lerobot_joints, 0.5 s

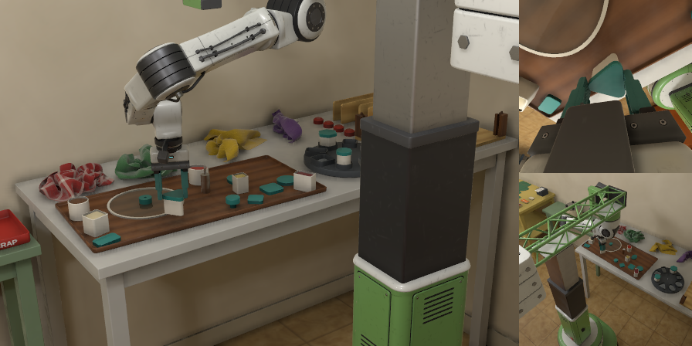R joints -106 83 124 114 -68 -63 7, 527 253 86, 0 0 -100, -38 -92 0, 54. Torso joints 578. Base. Camera -1069 922 810, 80 -47 -37, -51 -86 -3
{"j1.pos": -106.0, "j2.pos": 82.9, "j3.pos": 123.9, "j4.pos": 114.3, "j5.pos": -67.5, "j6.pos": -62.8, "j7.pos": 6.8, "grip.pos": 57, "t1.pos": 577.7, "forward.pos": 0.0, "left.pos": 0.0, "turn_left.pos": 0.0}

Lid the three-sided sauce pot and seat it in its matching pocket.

{"j1.pos": -97.0, "j2.pos": 80.4, "j3.pos": 123.6, "j4.pos": 129.1, "j5.pos": -60.3, "j6.pos": -71.2, "j7.pos": -5.9, "grip.pos": 46, "t1.pos": 577.0, "forward.pos": 0.2, "left.pos": 0.2, "turn_left.pos": 0.0}
